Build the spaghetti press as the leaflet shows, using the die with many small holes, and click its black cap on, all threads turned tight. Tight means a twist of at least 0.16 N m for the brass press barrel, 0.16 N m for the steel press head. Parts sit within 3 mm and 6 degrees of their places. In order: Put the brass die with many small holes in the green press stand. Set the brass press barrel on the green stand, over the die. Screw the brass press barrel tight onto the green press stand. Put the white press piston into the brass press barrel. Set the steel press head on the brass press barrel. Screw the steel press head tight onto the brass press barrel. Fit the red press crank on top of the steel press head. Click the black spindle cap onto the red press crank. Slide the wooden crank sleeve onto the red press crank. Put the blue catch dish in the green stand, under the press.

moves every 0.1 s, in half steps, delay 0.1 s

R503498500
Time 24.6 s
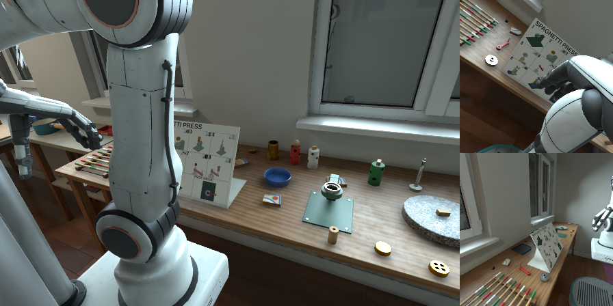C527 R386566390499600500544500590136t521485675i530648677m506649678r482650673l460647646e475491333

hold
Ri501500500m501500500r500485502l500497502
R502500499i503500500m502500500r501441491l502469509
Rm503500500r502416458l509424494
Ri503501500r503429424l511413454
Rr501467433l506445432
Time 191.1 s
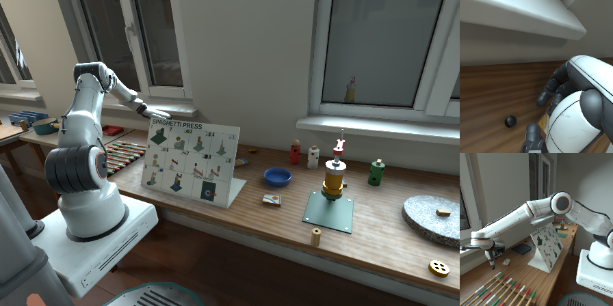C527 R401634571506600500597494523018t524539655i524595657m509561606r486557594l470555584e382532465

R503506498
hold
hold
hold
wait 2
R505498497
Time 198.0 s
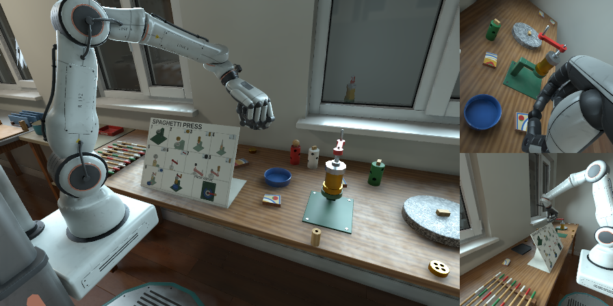C527 R521585459503600498581497441004t525547654i526582656m509564589r485561580l469559573e416492409

R591476413499518498500
R589478415499516498500
R589476415498516497500
R589476412498516497500
R588478413499514498500
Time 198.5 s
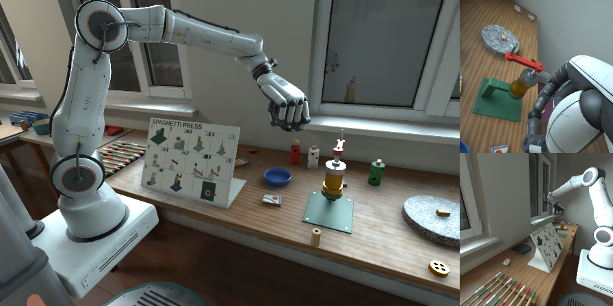C527 R545578436503600497570496429004t525547654i526582656m509564589r485561580l469559573e427496408

R589482415499512498500
R584488421498510497500
R572498429498508497500
R557508442498508497500
R541520458
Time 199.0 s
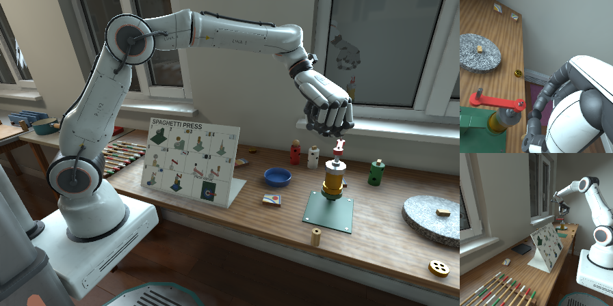C527 R567576415502600497563496422004t525547654i526582656m509564589r485561580l469559573e443503406

R524522475499504496500
R510518490
R502510496499500498500
R499504498
hold
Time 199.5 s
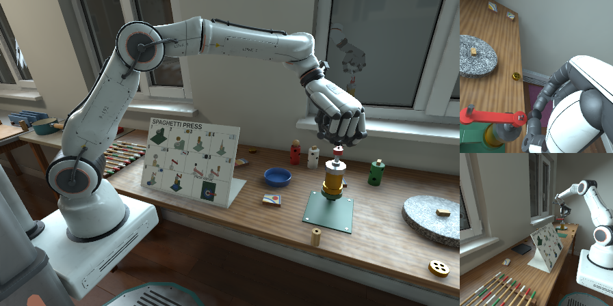C527 R572580410503600496561495421004t525547654i526582656m509564589r485561580l469559573e448507405

hold
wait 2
R496498501
R494498502
R494496502
hold
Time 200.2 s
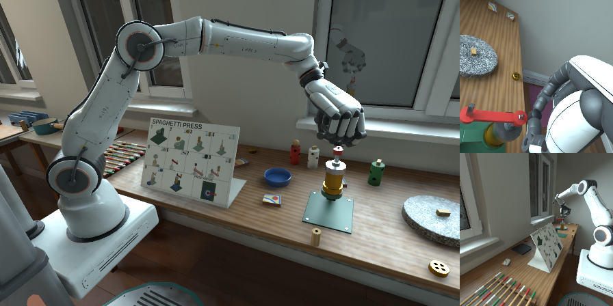C527 R572581410503600496561495421004t525547654i526582656m509564589r485561580l469559573e448507405

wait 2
R498500501
R502500503498500501500
R505502507500500503500
R507502507500500503500
R505504504
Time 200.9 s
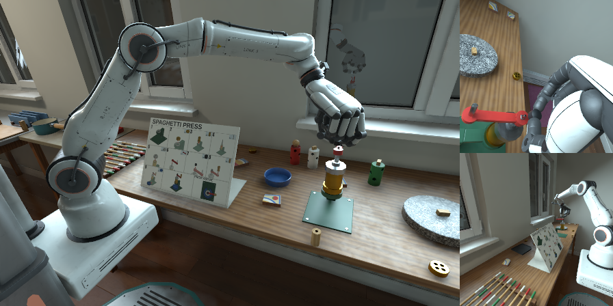C527 R573581411502600496561495421004t525547654i526582656m509564589r485561580l469559573e449508406

R503506505498500501500
R502506503
R501506502
R498504501
R497504500
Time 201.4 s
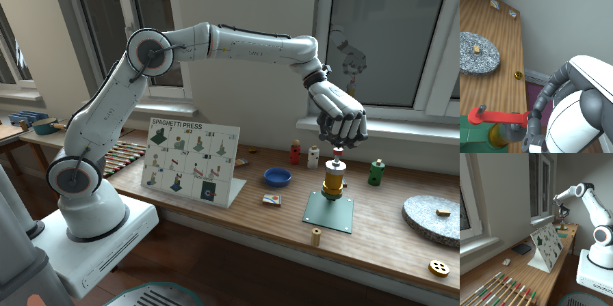C527 R575583412500600495561496421004t525547654i526582656m509564589r485561580l469559573e452511407

R497504500
R497504500
R497502500
R497504500
R497504500
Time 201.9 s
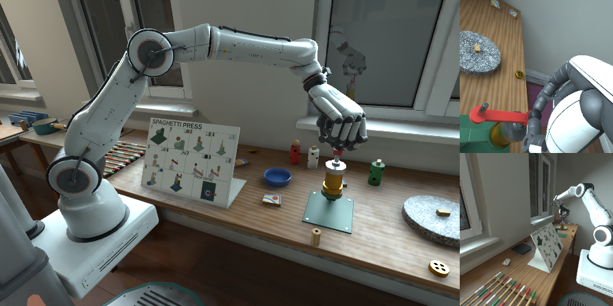C527 R575585412500600495561495421004t525547654i526582656m509564589r485561580l469559573e452511407

hold
hold
R497498500
hold
hold
hold
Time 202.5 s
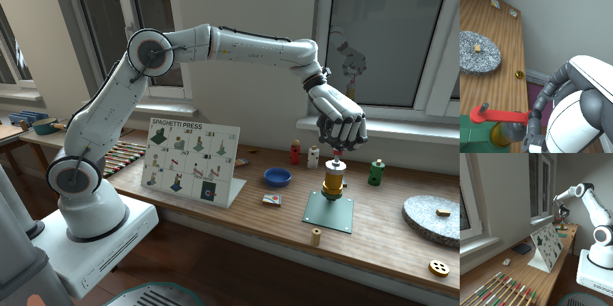C527 R575585412501600495561495421004t525547654i526582656m509564589r485561580l469559573e452511407

Rt502512495i501490495
Rt501503499i501497499
Rt500499500i500501500
Rt500498500
Rt500498500i500501500
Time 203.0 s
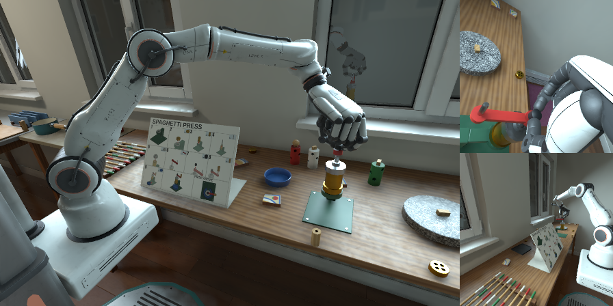C527 R575585412501600495561495421006t525546654i526583657m509564589r485561580l469559573e452511407

Rt500498500i500502500
Rt500496500i499507500m500499503r501499502l500499502
Rm500499508r501496505l500497504
Rt500499500i499504500m500499508r501497509l500497508
Rt500501500m500500509r500499506l500499505
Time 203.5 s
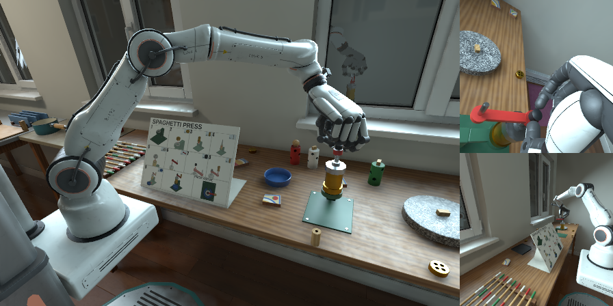C527 R575585412500600495561496421014t525541654i525590657m509563595r486558583l469557575e452511407

R497494500t500502500m500499508r499499504l501500503
R497488500m500499507r499500503l501500502
R496480501m500500503l501500502
R494474499m500500502r500500503l501500502
R497474500r500500503l500500502
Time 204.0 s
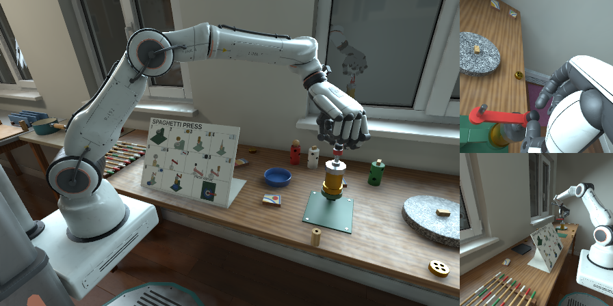C527 R575583412500600495561496421012t525543654i525590657m509562604r486557590l469556581e452511407

Rr500500503l500500502
R497496500
Rl501499501
Rt499503500i500496500l501499501
Rt499504500i500495500
Rt500504500i501495500
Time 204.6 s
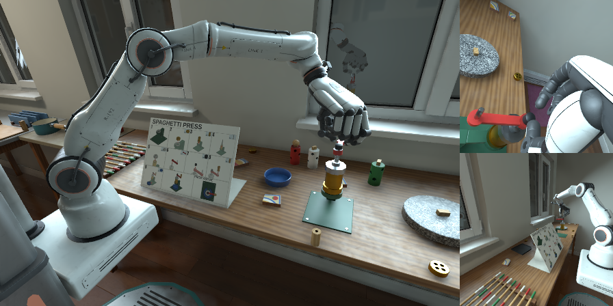C527 R575580412500600495561495421011t525544654i525590657m509561605r486557594l470556584e452510407

Rt500503500i500495500
Rt500502500i500495500
Rt500502500i500495500
Rt500503500i501494500
Rt500504500i501494500
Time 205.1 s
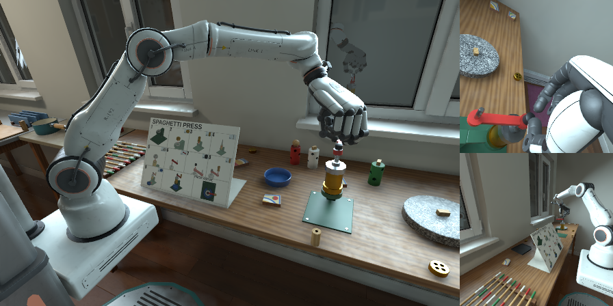C527 R575580412500600495561495421002t524548654i526582657m509561605r486557594l470555584e452510407

Rt500504500i501494500
Rt500504500
Rt500504500
Rt500504500
Rt500504500
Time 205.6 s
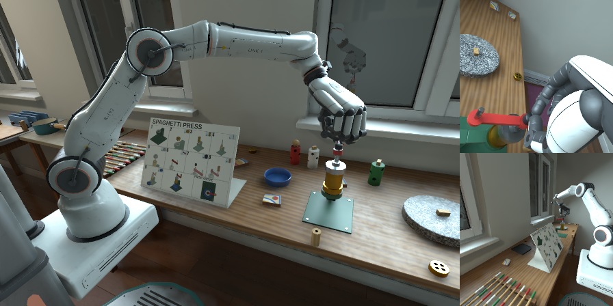C527 R575580412500600495561495421000t524554655i527575657m509561605r486557594l470555584e452510407

R497502500t500505500
R497506500t501504498i501494497m499500499r500500499l500500499
R497510500t501504497m500499495r500500496l501501496
R496512498t500501498i500497498
R496516501t500501499i500498499m500500495r500500496l501501496
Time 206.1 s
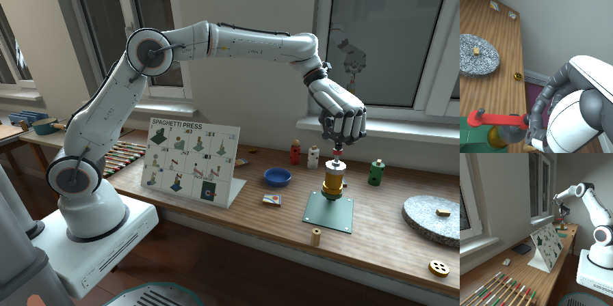C527 R575581412501600495561495421000t524557654i527574656m509561604r486557592l470556583e452511407

R496520501t501505498i501495498m500500496r500501496l500501497
R496526501t502512495i502489495m500501496r500501496l500501497
R496530501t503518492i503483491m500500496r500501496l500501497
R496534501t503517492m500500496r500501496l500501497
R496538501m500500496r500501496l500501497
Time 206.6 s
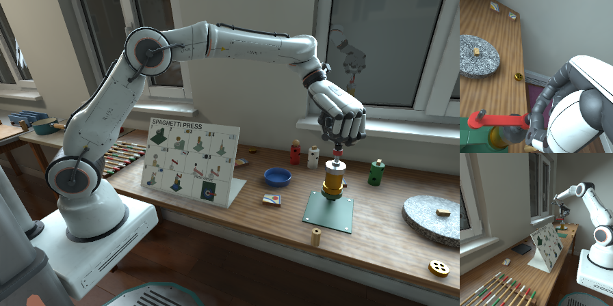C527 R575582412502600495561495421000t524558653i527573654m509562596r486558586l470558577e452510407

R496540501m500500496r500501496l500501497
R496542501m500501497l500501497
Rm500501497r499502498
Rm500502498r499502498
Rm500502498
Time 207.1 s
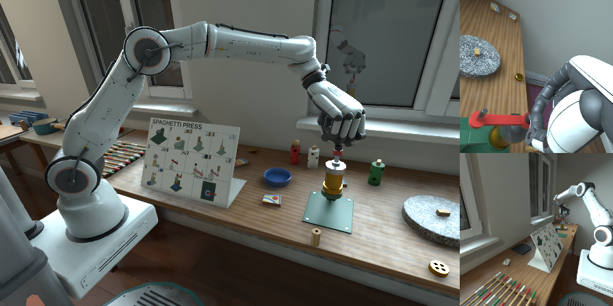C527 R575582412503600495561495421000t524558652i528572654m509562590r486560580l469559573e451510407

Rr500501499
hold
hold
R497520500t503516493i502485493
R497498500t502506497i501496497m500499504r500499502l501499502
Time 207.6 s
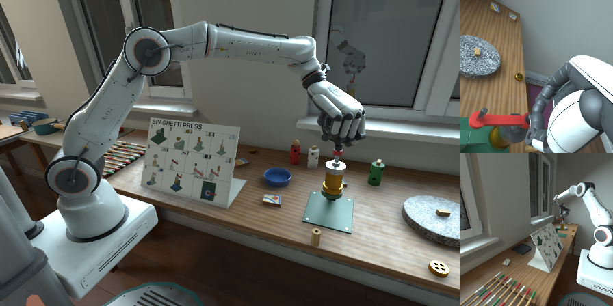C527 R575582412502600495561495421000t524558652i528572654m509564589r486561580l469559572e451510407

R493474493t500489501i498513502m500499508r500497509l501497508
R484458482t500480503i498519502m499498514r500499509l501498508
R472494464500498500500t499480504i497520502m499500509r500499506l500498505
R462552451t499486503i497514501m500500508r500500503l500500502
R460584447500496500500t500495500m500500504r500500503l500500502
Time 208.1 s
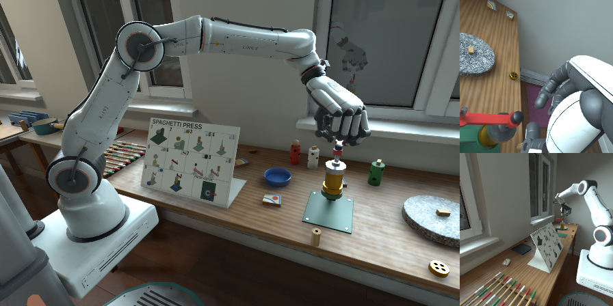C527 R571581407500600495562496422017t524539656i525592656m509563602r486559589l469556580e448507405

R460584450500494497500t500498499m500499503r500500503l501500502
R460586450500494497500i500501500r500500503l501500502
R461586452500496497500t500500499r500499502l501500502
R462584453500496497500l500500502
R462584453502494499500r500499501l500499502
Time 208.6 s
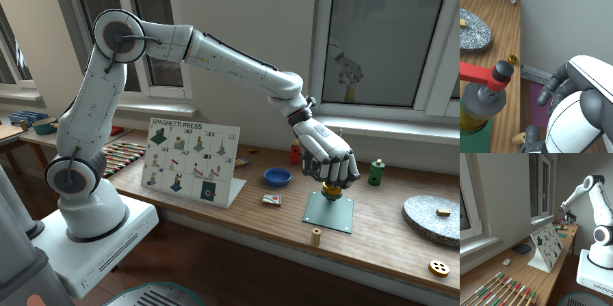C527 R561605393502600495566495425023t524536655i524597657m509562606r486558593l470556583e442501399

R465580454502496499500
R467576457500496497500
R471564466
R476550473
R484532482
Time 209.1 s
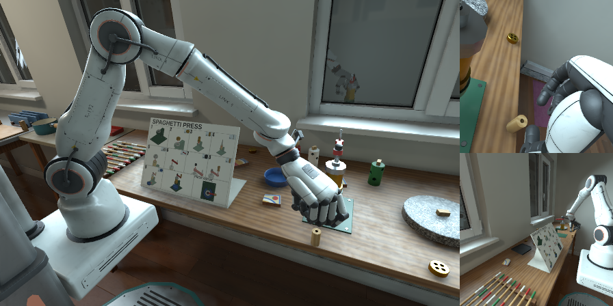C527 R553626382504600497569495427022t524536655i524597657m509562606r486557594l469555585e442501395

R489520488500500500500
R494508495
hold
hold
R498498501
hold
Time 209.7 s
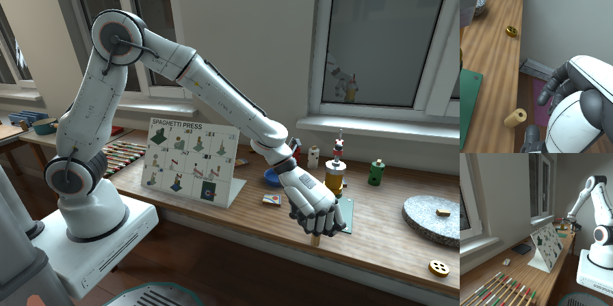C527 R551630380504600497569495427022t524536655i524597657m509562606r486557594l469555585e443502394

hold
R499500498
hold
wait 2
R510508510
R519522516499498498500
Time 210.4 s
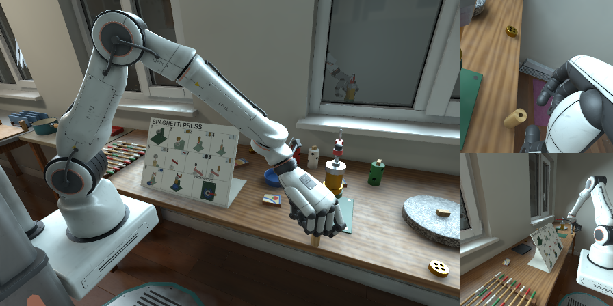C527 R551630380504600497569495427022t524536655i524597657m509562606r486557594l469555585e444502394

R516538513
R507546507
R501540502
R498526501
R497510500
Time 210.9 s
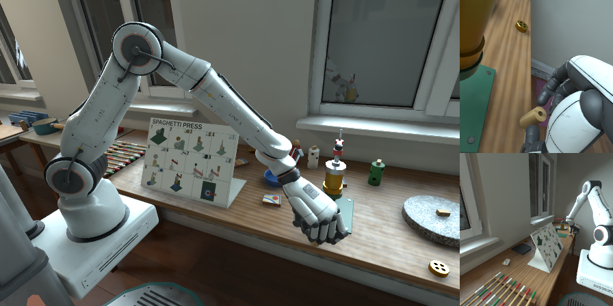C527 R555641382504600496569495428022t524536655i524597657m509562606r486557594l469555585e451508396

hold
hold
hold
Rt501506500i501494500
Rt501512500i501489500
Ri501488500
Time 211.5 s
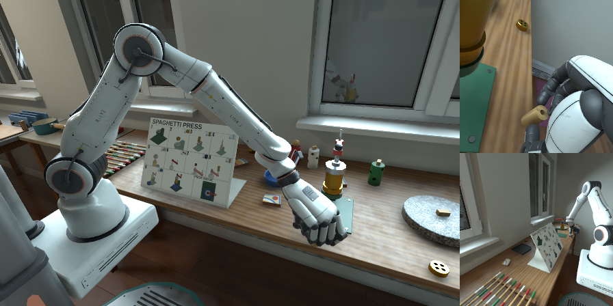C527 R555642382504600496569494428018t524539655i525594657m509562606r486557594l469555585e452508396

Rt500508500i500495500
Rt499493499i500499499
Rt500496498i501496497m500500498r500500499l501500498
Rt500500497i501493496m500499495r500500496l501501496
Rt501508497i502490496
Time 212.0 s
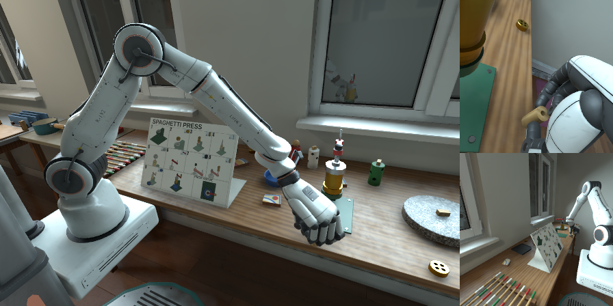C527 R555642382504600496569494428011t524541654i525586655m509561604r486557593l470555584e452508396

Rt501508498i501492498m500500495r500500496l501501496
Rt501508498i501492498m500500495r500500496l501501496
Rr500500496
Rt501508498i502491497m500500496r500501496l500501497
Rt500506499i501494498m500500496r500501496l500501497
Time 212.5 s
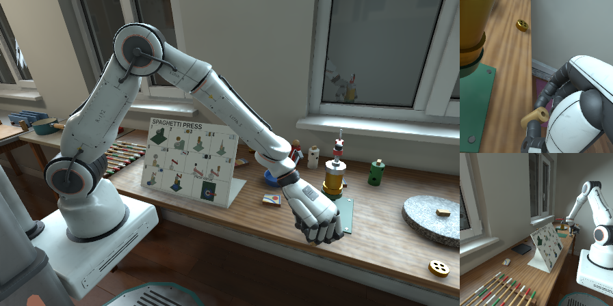C527 R555641382504600496569494428007t525543653i526583656m509561596r486557586l470557578e452508396

Rt500505499i501495498m500500496r500501496l500501497
Rt500506499i500494498m500501496r499501496l500501497
R497490500t500507498i501493497l500501497
R497474500t500508497i501492496m500502498r499502498
R500450500t501508497m500502498l500501499
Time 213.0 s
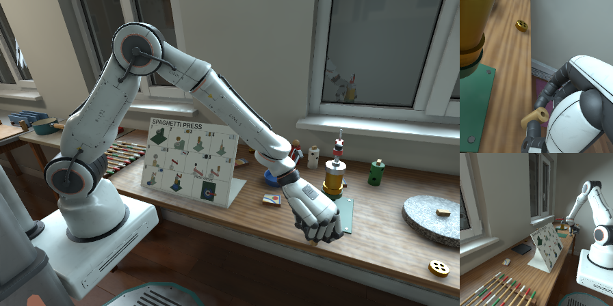C527 R555640382504600496569494428008t524543654i525583657m509562591r486559581l469559573e451508396

R500426500t501510497i502490495r500502499
R498410501r500502499
R498398501
R501396502
R501392502
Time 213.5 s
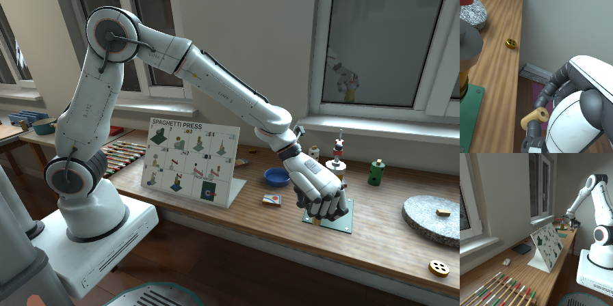C527 R555618382505600496569494428008t524544654i526583657m509564589r486561580l469560572e441500395

R503396505500498503500
R506404513500494503500
R513412522500486500500
R520412532500476500500
R530416545500466500500
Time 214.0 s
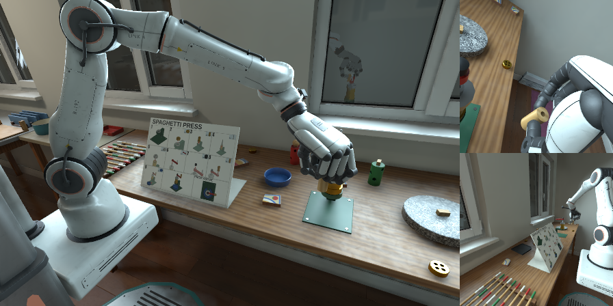C527 R557591386504600496575494434008t524544654i526583657m509564589r486561580l469560572e431495394

R539424558500458500500
R544438569501454502500
R549452576503450500500
R554464579503448498500
R555474581503450498500
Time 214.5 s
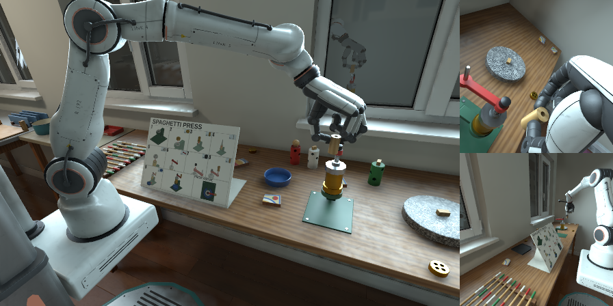C527 R569574404504600497595495471008t524544654i526583657m509564589r486561580l469560572e432496394

R555480581503454498500
R553484578503460498500
R544486569503468498500
R535488556503478498500
R526492540503486498500
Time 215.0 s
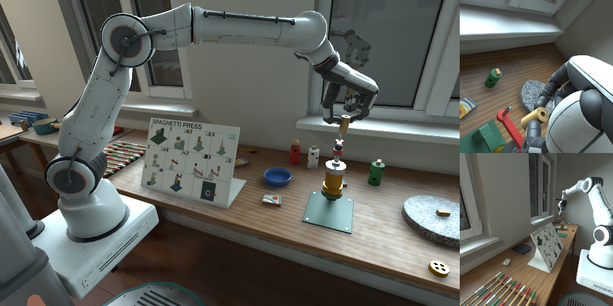C527 R583569425504600499600496508008t524544654i526583657m509564589r486561580l469560572e445503398

R516494526503492498500
R508498514502496499500
R501498504
hold
hold
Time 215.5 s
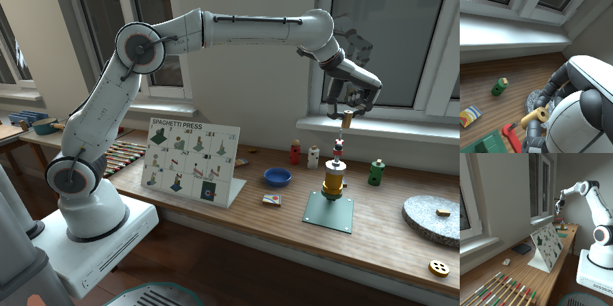C527 R587568430505600500599495514008t524544654i526583657m509564589r486561580l469560572e450508400

R497498500502500499500
hold
R495498503499500498500
R494500509496500498500
R494502512495500496500
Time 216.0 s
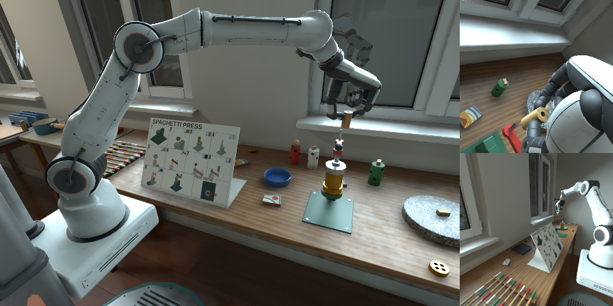C527 R587569430506600500599494514008t524544654i526583657m509564589r486561580l469560572e450507400

R493502510495500496500
R493500510493500497500
R493502510493500497500
R493508507
R495508503499500498500
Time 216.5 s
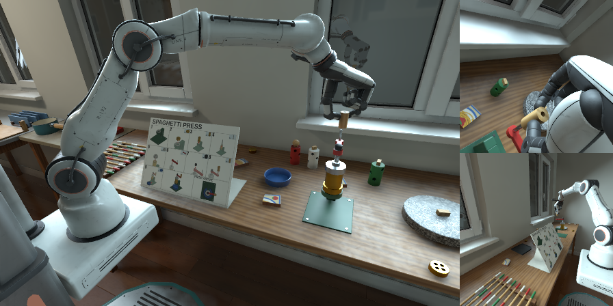C527 R586570433508599494599493514008t524544654i526583657m509564589r486561580l469560572e448506402

R497506502499500498500
R496504501
R496504498
R496504498
R497506500
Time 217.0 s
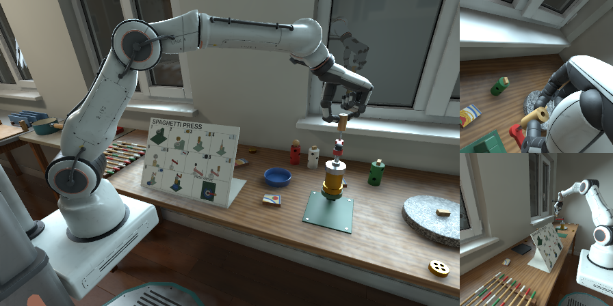C527 R585572434509599494599492514008t524544654i526583657m509564589r486561580l469560572e448506402

R497504500
R497504500
R496502498
Rt500509498i502489495
R497498500
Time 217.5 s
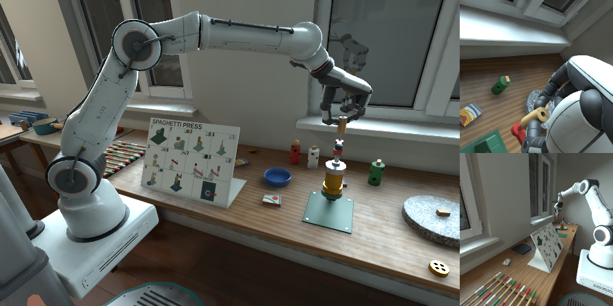C527 R585574434509599494599492514008t524544654i526583657m509564589r486561580l469560572e448506402

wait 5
R496496498
hold
hold
hold
R496504498
R496510498
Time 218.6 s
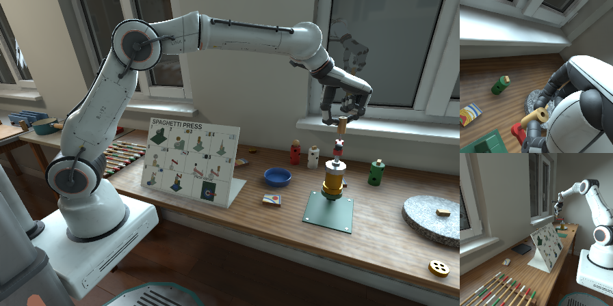C527 R585574433509599494599492514008t524544655i526583657m509564589r486561580l469560572e448506402

R496516498
R496520498
R497518500
R497514500
R496510498
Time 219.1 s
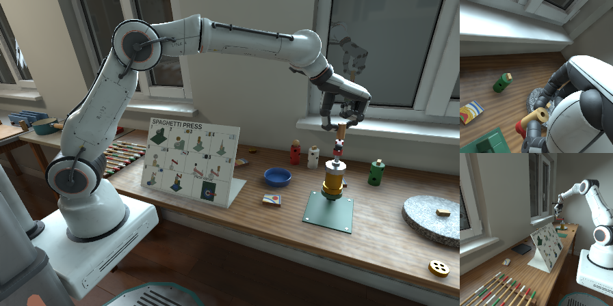C527 R585579433509599494599492514008t524544655i526583657m509564589r486561580l469560572e448506402

R496506498
R500500497
R505498497
R510498493501500502500
R514498488
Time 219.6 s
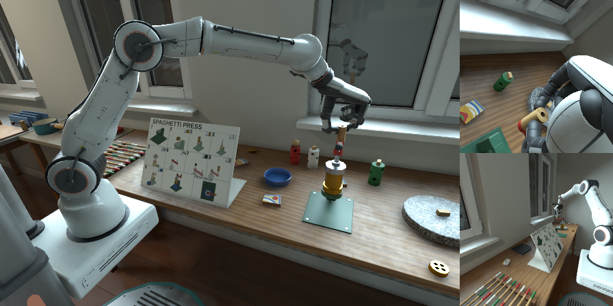C527 R586581433509599494599492514008t524544655i526583657m509564589r486561580l469560572e449507402

R520498481501500502500
R524498478
R526498471501500502500
R524498465502500503500
R523498459
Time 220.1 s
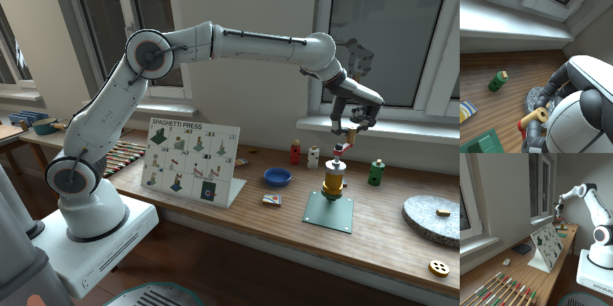C527 R592581428506600494599495514008t524544655i526583657m509564589r486561580l469560572e455512401

R520498456503500500500
R515498452504500502500
R508498450504500502500
R502498452504500499500
R496498453504500499500
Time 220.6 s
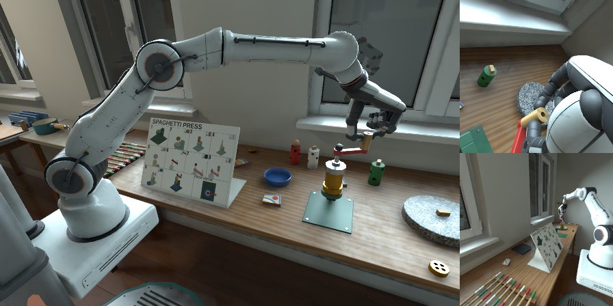C527 R598581416503600497599497514008t524544655i526583657m509564589r486561580l469560572e461517396

R493498459
R491498463503502500500
R489498471
R490498475502500499500
R492498486
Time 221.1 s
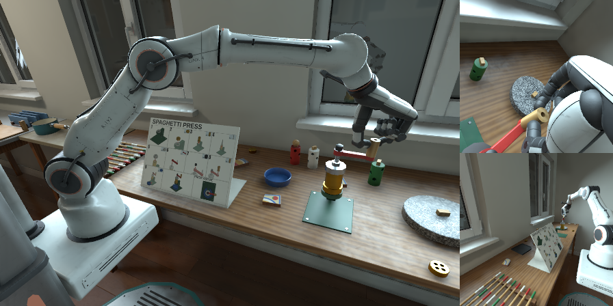C527 R596581405503600500599497513008t524544655i526583657m509564589r486561580l469560572e459515391

R494498492t501507498i502491496
R495498496t500502499i500497498
R496498498500502500500t500499500i500501500
Rt500499500
Rt500498500i500502500
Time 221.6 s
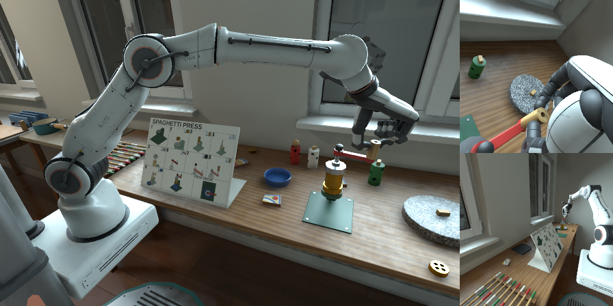C527 R596581403504600501599496513010t524543655i525584657m509564589r486561580l469560572e458513390

Rt500498500i500502500
Rt500494500i499507500m500499503r500499502l500499502
Rt499490501i498513499m500499508r500500505l500500504
Rt499494500i498510499m500497511r500497508l500498505
Rt500499499m500498510r500498505l501497508
